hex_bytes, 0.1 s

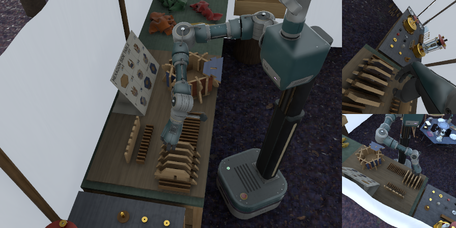R -36 1168 775, -12 96 24, -34 19 -92, 21, tips 15 29 124, 24 65 126, 6 65 125, -10 40 66, -21 40 59. Base. Camera 2191, -3 78 63, 100 4 0

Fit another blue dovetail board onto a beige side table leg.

8228FD8937587EE79FC7B800800800800800800800800800800800800800800800800800800
